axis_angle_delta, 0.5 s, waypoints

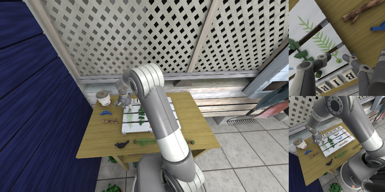R 566 281 97, -1 0 -100, 61 79 -1, 34, tips 0 -30 176, 30 125 156, 0 27 178, -30 123 159. Base. Camera 20 152 810, 70 -4 -71, -6 -100 0

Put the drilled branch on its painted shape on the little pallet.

position: -5.5 12.8 -0.6; rotation: 0.00 0.00 -1.00 46.4; gripper: 3.5; thumb: 0.0 0.0 0.0; index: 0.0 0.0 0.1; middle: 0.0 0.0 0.0; ring: 0.0 0.3 -0.2
base: 0.0 0.0 0.0
